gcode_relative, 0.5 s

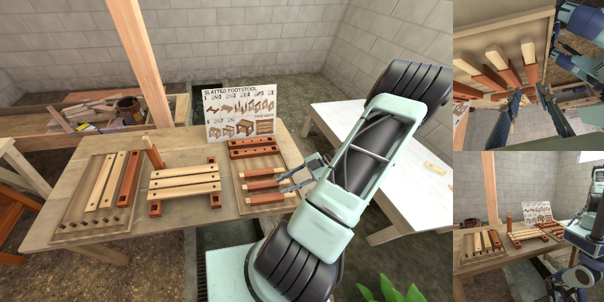R 324 -166 824, -1 77 -63, -100 -5 -4, 40. Base. Camera -3 124 1458, 65 -10 -75, -15 -99 0

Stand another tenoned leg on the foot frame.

G91 G1 X-15.7 Y-35.0 Z-23.3 A1.9 B1.8 C-2.0 S40.4
